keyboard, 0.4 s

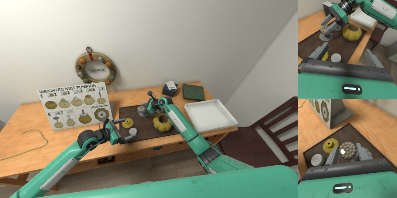R -56 648 512, -76 60 25, 31 0 95, 53. L -116 579 316, 72 45 54, 60 0 -80, 110. Base. Camera 763, 0 73 68, 100 0 0

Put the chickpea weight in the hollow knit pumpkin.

R> d84 r25 s35 x8
